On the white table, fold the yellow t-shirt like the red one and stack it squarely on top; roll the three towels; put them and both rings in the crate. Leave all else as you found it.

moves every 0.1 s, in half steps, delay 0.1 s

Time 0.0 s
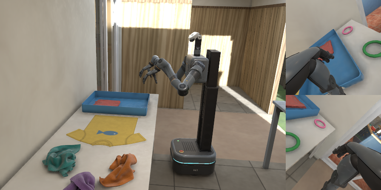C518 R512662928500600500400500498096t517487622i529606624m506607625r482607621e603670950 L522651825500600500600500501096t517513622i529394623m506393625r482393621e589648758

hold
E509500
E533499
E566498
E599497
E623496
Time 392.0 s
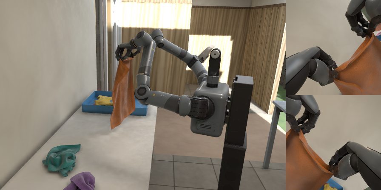C518 R483568683465592514407463508000t517545621i525558625m506560626r487552621e596579703 L468567647465593514573537442000t519456621i525439625m506442625r487448621e505603570

hold
hold
hold
hold
hold
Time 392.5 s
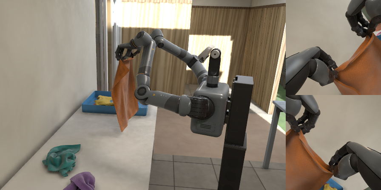C518 R483568683465592514407463508000t517545621i525558625m506560626r487552621e596579703 L468567647465593514573537442000t519456621i525439625m506442625r487448621e505603570

hold
hold
hold
hold
hold
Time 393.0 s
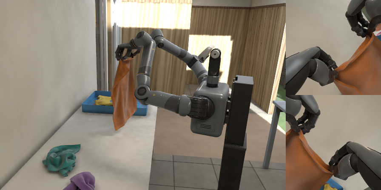C518 R483568683465592514407463508000t517545621i525558625m506560626r487552621e596579703 L468567647465593514573537442000t519456621i525439625m506442625r487448621e505603570

hold
hold
hold
hold
hold
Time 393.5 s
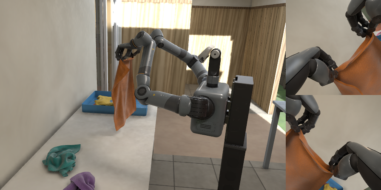C518 R483568683465592514407463508000t517545621i525558625m506560626r487552621e596579703 L468567647465593514573537442000t519456621i525439625m506442625r487448621e505603570

hold
hold
hold
R513504484499500496500 L513504484499500496500
R523508467496500491500 L523508467496500491500
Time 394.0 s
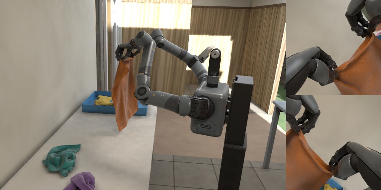C518 R483569683465593514407464508000t517545621i525558625m506560626r487552621e596579703 L469568646465593514573536442000t519456621i525439625m506442625r487448621e505603570

R528508461496500489500 L528508461496500489500
R527508459496500489500 L528508461496500489500
R528510461496500489500 L528510461496500489500
R528510463496500489500i498480491 L528510463494500490500t502475487e491506488
R528510463496500489500 L528508463494500490500e478484451
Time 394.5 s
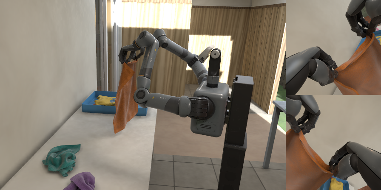C518 R491571673474596510404473509000t517545621i525558625m506560626r487552621e597578703 L476571636474596511576527441000t519457621i525439625m506442625r487448621e504607568

R528508461496500489500 L528508461496500489500e472470429
R527508459497498488500 L527508459496500489500e476466423
R527510459497498488500 L528510461496500489500e483468431
R526512462496500489500 L526510464495500487500e489474440
R526508464496500489500 L526508464495502487500e492476443
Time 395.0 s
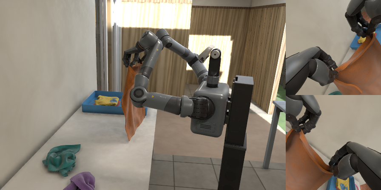C518 R498574662484598507402483509000t517545621i524558625m506559625r487552621e596577702 L484573626483598506578517440000t519457621i525439625m506442625r487448621e499600552

R529510465496500489500t504526486 L528510463496502489500e495480444
R525510464496500489500 L525510464496500491500e498482451
R511516478 L511516478e500484457
R496526495i499484493m500487494r500499500 L496526495e500492463
R490532506 L490530506e501494465
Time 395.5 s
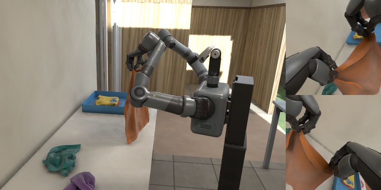C518 R504578654492600504401491510000t517546620i524553623m506560625r487552621e596575701 L489577618491599503579510439000t519457621i525439625m506442625r487448621e498595538

R488532509501500502500 L488532509e502492467
R490532506 L489530504e503492464
R488532503501500502500 L488530503503500501500e504494466
R475536508501500504500 L477536507504500505500
R463544515502500506500 L462544513502500506500
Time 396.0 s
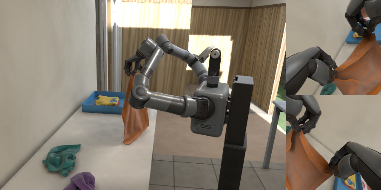C518 R500587656490599504401490510000t517546620i524553624m506560625r487551621e597578702 L486586619490599504579510439000t519457621i525439625m506442625r487448621e498593529

R454550520500500506500 L454552519502500506500
R452550521500500506500 L454550520502500506500
R455548518503500507500 L457548517502500506500
R458546514503500507500e488516503 L458548514503500507500
R457548517503500507500 L457548515503500507500
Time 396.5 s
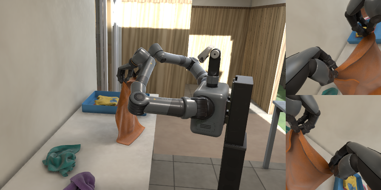C518 R488600661485599506402484509000t517546620i524553624m506560626r487551621e594584704 L474599624485599506578516440000t519457621i525439625m506442625r487448621e498600527

R455548518503500507500 L457550517503500507500e497538503
R456550520502500506500 L455550518502500506500
R455548518502500506500 L455550518502500506500
R455548518503500507500 L457548517503500507500
R457548517503500507500 L457546517503500507500
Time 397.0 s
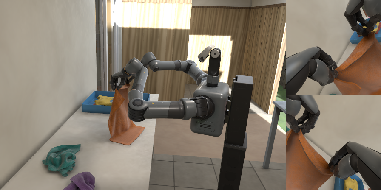C518 R476613666480598508403479509000t517546620i524553624m506560626r487551621e589589704 L462613629479598508577521440000t519456621i525439625m506442625r487448621e497609528

R457548517503500507500 L457548515503500507500
R455548518503500507500 L457548517503502507500
R456550520502502506500 L457550517502500506500
R456548520502502506500 L455548518504500505500
R457548517503500507500 L457548517505500507500
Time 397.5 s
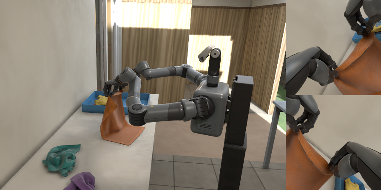C518 R464626670474596511404473509000t517547620i524553624m506560626r487551621e583597704 L450625634474596510576527440000t519456621i525439625m506442625r487448621e498616529

R457548517503500507500 L457548515503500507500
R455548518503500507500e480526493 L457548517503500507500
R460546518502500506500 L459546516502500506500
R474528510501500504500 L476530510501500504500e500506506
Le499498498
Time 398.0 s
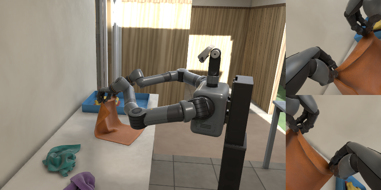C518 R453639675469594513405468508000t517547620i524553624m506560626r487551621e576604701 L438638639469594512574532441000t519456621i525439625m506442625r487448621e498622533

L501496497
hold
hold
hold
L498500501
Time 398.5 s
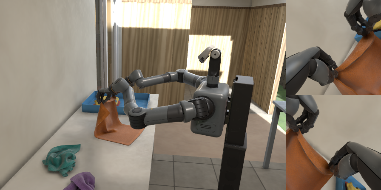C518 R452639675469594513406467508000t517547620i524553624m506560626r487551621e575605701 L438638638468594512574533441000t519456621i525439625m506442625r487448621e498622533

R498500501 L498500501
hold
hold
hold
hold
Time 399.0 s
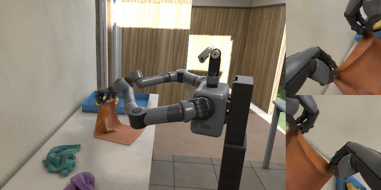C518 R452639675469594513406468508000t517547620i524553624m506560626r487551621e575605701 L437638639468594512574533441000t519456621i525439625m506442625r487448621e498622533

hold
hold
hold
hold
hold
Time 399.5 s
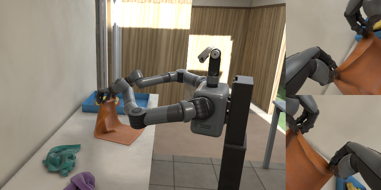C518 R452639675469594513406468508000t517547620i524553624m506560626r487551621e575605701 L437638639468594512574533441000t519456621i525439625m506442625r487448621e498622533

hold
hold
hold
hold
hold
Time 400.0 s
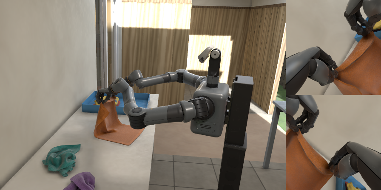C518 R452639675469594513406468508000t517547620i524553624m506560626r487551621e575605701 L437638639468594512574533441000t519456621i525439625m506442625r487448621e498622533

hold
hold
R504500499 L504500499 B501500500
R506500498 L507500497 B503500500
R507500497 L509500496 B505500500
R509500496 L509500496 B506500501
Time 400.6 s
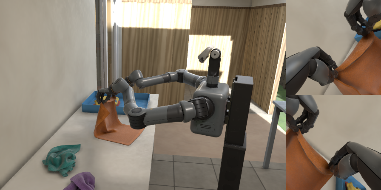C518 R452639675469594513406467508000t517547620i524553624m506560626r487551621e575605701 L438638638468594512574533441000t519456621i525439625m506442625r487448621e498622533

R512500493 L510500494 B507500501
R514500492 L514498492 B508500501
R519500493 L519498494 B510500500
R521500494 L521500494 B511500500
R521500494 L521502494 B512500500
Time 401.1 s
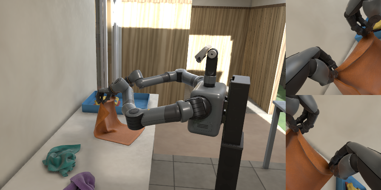C518 R452639675468594513406467508000t517547620i524553624m506560626r487551621e574605704 L437638638468594513574533441000t519456621i525439625m506442625r487448621e494623532

R523500493 L522500491 B513500501
R525500488 L523498489 B514500501
R527500487 L526498490 B514500501
R528500489e521494509 L528500489 B515500500
R528500489e517490506 L530500488 B516500500
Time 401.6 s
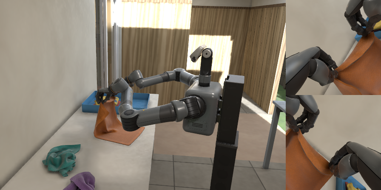C518 R452639675468594513406467508000t517547620i524553624m506560626r487551621e572605709 L437638638468594513574533441000t519456621i525439625m506442625r487448621e488624531

R528500489 L530500488 B517500500
R528500489 L530502488 B517500500
R530500488 L528500489 B517500500
R532500487 L530500488 B517500500
R532500487 L532498487 B517500501
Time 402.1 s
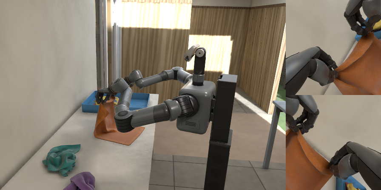C518 R451639675468594513406467508000t517547620i524553624m506560626r487551621e569603714 L437639638468594513574533441000t519456621i525439625m506442625r487448621e481625530

R529500486 L532500487e502496484 B516500501
R527500487 L528500489 B516500500
R528500489 L528498489 B516500500
R529500491 L528498489 B515500500
R526500490 L526500490 B514500500
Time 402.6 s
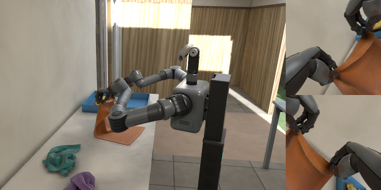C518 R451639675468594513406467508000t517547620i524553624m506560626r487551621e565603718 L436638638468594513574533441000t519456621i525439625m506442625r487448621e474625530

R525498488 L526500490 B514500500
R523498489 L524500490 B513500500
R520500492 L520500492 B512500500
R519502493 L519500493 B511500500
R517500493 L517498493 B510500500
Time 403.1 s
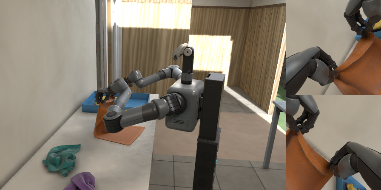C518 R450639675468594513406467508000t517547620i524553624m506560626r487551621e563602722 L436638638468594513574533441000t519456621i525439625m506442625r487448621e468626530

R515500494 L515498494 B508500500
R513500495 L513500495 B507500500
R511500496 L511500496 B505500500
R509498496 L507500497 B504500500
L506498498 B503500500
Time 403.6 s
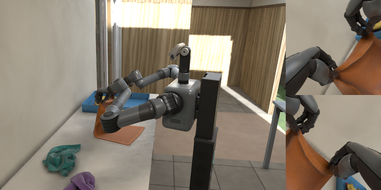C518 R450639675468594512406467508000t517547620i524553624m506560626r487551621e561602724 L436638639468594512574533441000t519456621i525439625m506442625r487448621e464627530

hold
hold
hold
hold
hold
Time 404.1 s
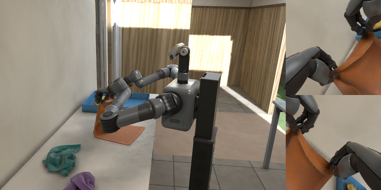C518 R450639675469594512406467508000t517547620i524553624m506560626r487551621e561601724 L435638638468594512574533442000t519456621i525439625m506442625r487448621e464627530

hold
R483518507501500504500 L483518507501500504500
R469538514502500506500 L468538512502500506500
R460548518503500507500 L459548516503500507500
R460546518503500507500 L460546518503500507500
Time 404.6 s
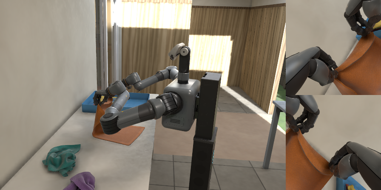C518 R446644677466593514407465507000t517547620i524553624m506560626r487551621e559604724 L431643640466593513573535442000t519456621i525439625m506442625r487448621e464629531

R462544517503500507500 L462546517503502507500
R464544517504500509500 L463542515504502509500
R464544517504500509500m500486494 L463544515504500509500
R462544517503500507500 L461546515505500507500
R460544518503500507500e479532491 L462544517505500507500e504516511
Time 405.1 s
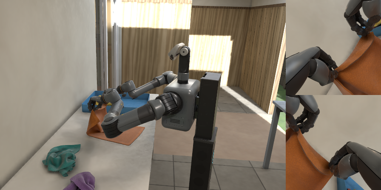C518 R435656682459590516409458506000t517547620i524553624m506560626r487551621e553615723 L420655645459590516570542443000t519456621i525439626m506442625r487448621e466635533

R461544515504500509500e479532489 L462544517504500509500
R464544517504500509500 L461544515504500509500
R464544517501500508500 L463544515503500507500
R462544517501500508500 L463544515503502507500
R462544517503500507500 L462544517504502509500
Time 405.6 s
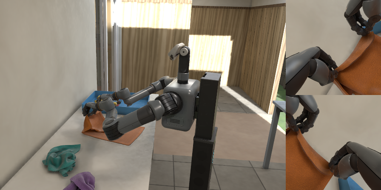C518 R424668686453586518413452505000t517547620i524553624m506560626r487551621e548624720 L409667650453586518567549444000t519456621i525439626m506442625r487448621e467640537

R462544517504500509500 L462544517504500509500
R462542517504502509500 L461542515505500507500
R464538517503502507500 L463538515505500507500e506514526
R465530514503500507500 L465532514503500507500
R465530514503500507500 L465528514503500507500
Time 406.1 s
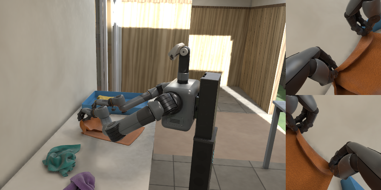C518 R413679691447582521416445504000t517547620i524553624m506560626r487551621e542636714 L399678654447582521563555445000t519456621i525439626m506442625r487448621e469646544

R465530516503500507500i499484492e479530474 L465530514503500507500
R465530516503500507500e478530470 L465530514503500507500
R465530516503500507500e478532466 L465530514503500507500
R467530513503500507500e478534461 L464528512503500507500
R467528513503500507500e477534458 L466528511504500509500
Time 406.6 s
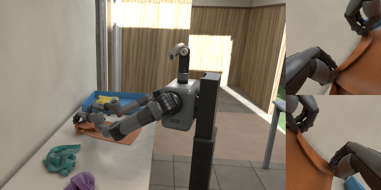C518 R403687695442578523420440502000t516547620i524553623m506560626r487551621e536644706 L389687658442578523560560447000t519456621i525439626m506442625r487448621e471650554

R465528514503500507500e473532453 L467528513506500509500
R469530514503500507500e472524455 L468528512504500505500
R482522509 L480518508501500504500
L493506503
hold
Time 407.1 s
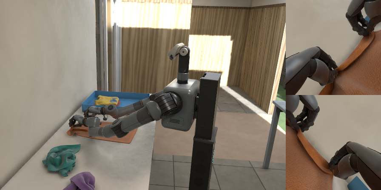C518 R396694698438574525423436501000t516547620i524553624m506560626r487551621e530651695 L381693661438574525556564448000t519456621i525439626m506442625r487448621e474651565

hold
hold
hold
hold
hold
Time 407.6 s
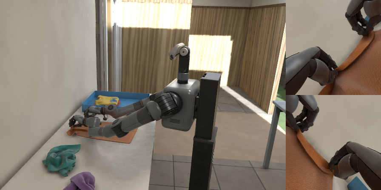C518 R396694698438574525423436501000t516547620i524553624m506560626r487551621e529651695 L381693661438574525556565448000t519456621i525439626m506442625r487448621e474651566

R498500501t504521489i499486493m500487493 L500500500t502478489i498521491
R496502501t502509496i499493497m500492496r500503500 L498502501t500490496i499514495m500506497r500497500
R496504501t501493502i500502500m500497498r499507500 L496504501t498504501i500505498m500501499r499493500
R496504501t500488503i500505501m500499498r499507500 L496504501t498510503i500501499m500498500r499492500
R496502501t500484503i501507501m500502498r499508500 L496502501t498512503i500500499m500497500r499493500
R498502501t500487502m500502499r500504500 L496502501t498511502i500498500m500497500
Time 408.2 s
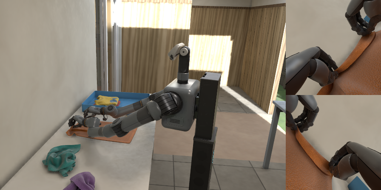C518 R395694698438574525423436501000t517542622i524555624m506559625r487557621e528651694 L381694661438574525556565448003t518461622i525441625m506441625r486442621e474650567

R498502501i501506500m500504500r500505500 Lt499507501i500496500m500496500r500496500
R498500501t500498500i500503500 L498500501t500502500i500498500m500498500r500498500
R498498501t500498500i500504500m500505501r500505500 L498498501t501502500i500496500m500496500r500496500
R498498501 L498498501t501501500i500498500m500498500r500498500
R498498501t500496500i500504500m500504500r500504500 L498498501t500504500i500495500m500496500r500495500
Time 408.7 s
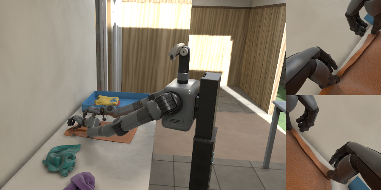C518 R395695698438574525423436501018t517530623i525564625m506563624r486564621e528650693 L380694662437574525556565448018t517470624i525437625m506436625r486436621e474650568

R498498501t500497500i500502500r500502500 L498498501t500502500i500498500m500498500r500498500
R497498499t500495500i500504500m500504500r500504500 Lt500505500i500495500m500495500r500495500
R497496499t500498500i500502500m500502500r500502500 L498496501t500502500i500499500m500498500r500499500
R500482500499500496500t500496500i500504500m500504500r500504500 L498484494499500496500t500504500i500496500m500496500r500496500
R503468501495500493500t500498500i500502500m500502500r500502500 L498468490497500493500t500502500i500498500m500499500r500498500
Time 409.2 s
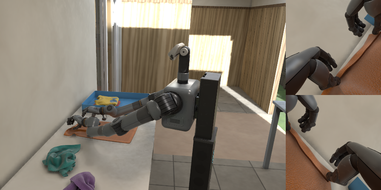C518 R394694698438574525423436501028t517525623i526569625m506569625r485569621e527650693 L379693662438574525556565448028t517475624i525431625m506431625r485431621e474649569

R505462502497500493500t500496500i500504500m500504500r500504500 L499462487496500491500t500504500i500496500m500496500r500496500
R505460502497500493500i500502500m500502500r500502500 L499460487496500491500t500502500i500499500m500499500r500499500
R504462500496500491500t500496500i500504500m500504500r500504500 L500462489497500493500t500504500i500496500m500496500r500496500
R508462503496500491500i500502500m500502500r500502500 L500462485496500491500t500502500i500498500m500499500r500498500
R527462509495498487500i500502500m500502500r500502500 L503464464495504487500t500503500i500497500m500497500r500497500
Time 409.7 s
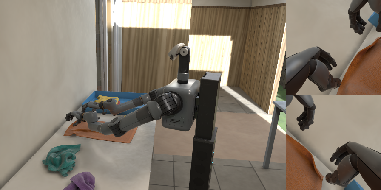C518 R395685699443579522419441502036t517520623i526573625m506573625r485573621e528643700 L379684659443579523561559447035t517479624i526428625m506427625r485427621e470647561

R548464518492496484500t500498500i500501500m500501500r500501500 L507466441493506483500
R559464520490496480500m500501500 L511468429493506481500e471440415
R561466519490494480500i500501500m500501500r500501500 L513468428492508480500t500501500i500499500m500499500r500499500
R559466520490494480500 L511468429492508480500t500501500
R558468522490494480500 L509470430492508480500t500501500i500499500m500499500r500499500
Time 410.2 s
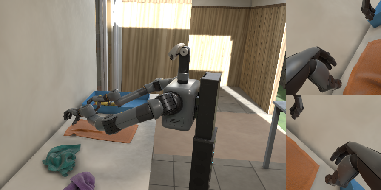C518 R407676703455588515411454503041t517518623i526575625m506576625r485576621e536624714 L382675644457588520565546440041t517482624i526425625m506425625r485424621e464634543

R557466520490496480500 L509470430492506480500
R559468520493496481500t500499500i500501500m500501500r500501500 L511468429494506479500t500501500i500499500r500499500
R559468520493494481500e532408509 L511468429494508479500
R559468520490494480500 L509468430492508480500t500501500m500499500
R557466520490496480500 L507468431492506480500
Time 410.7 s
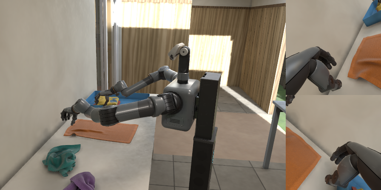C518 R424668708471595506404470501043t517517623i526577625m506577625r485577621e546602721 L385668625475595517568530433043t517483624i526424625m506424625r485423621e463615526

R555470519491496482500 L509470434492506480500
R532480511493496488500 L508482460
R510492503 L504494488498502494500
R500502500
hold
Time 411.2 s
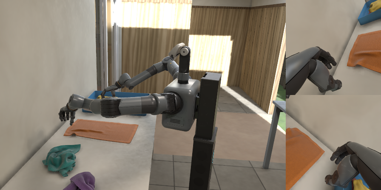C518 R435662712482598499402482499043t517517623i526577625m506577625r485577621e552586719 L388662612488598513567518428044t517483624i526423625m506423625r485423621e465603520

hold
hold
R501496497 L504498499
L502498499
Le502490499
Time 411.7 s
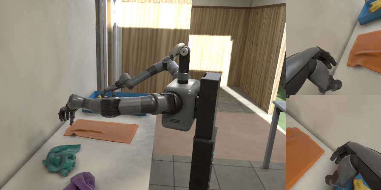C518 R435662712483598499402483499043t517517623i526577625m506577625r485577621e552586719 L387662612488598512567517428044t517483624i526423625m506423625r485423621e465603520

hold
hold
hold
B496500500
B485500500
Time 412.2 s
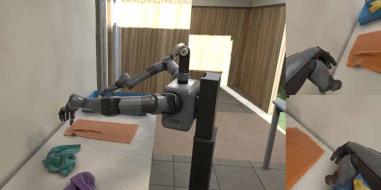C518 R435662712483598499402483499043t517517623i526577625m506577625r485577621e552586719 L387662612488598512567517428044t517483624i526423625m506423625r485423621e465602520

L504498499 B469500500
B456500500
B447500499
B444500499
B448500499
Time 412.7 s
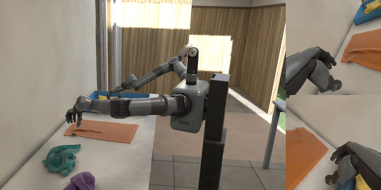C518 R451662706483599499401483499043t517517623i526577625m506577625r485577621e568586713 L403662606488599512567517428044t517483624i526423625m506423625r485423621e482602513

B457500499
B471500499
B487500500
hold
hold
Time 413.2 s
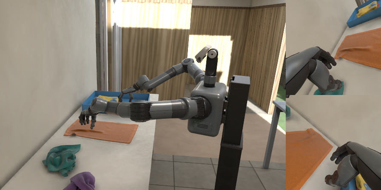C518 R471661698482598500402482500043t517517623i526577625m506577625r485577621e587586706 L423661599488598513567518428044t517483624i526423625m506423625r485423621e500602507

R496502501
hold
hold
hold
hold
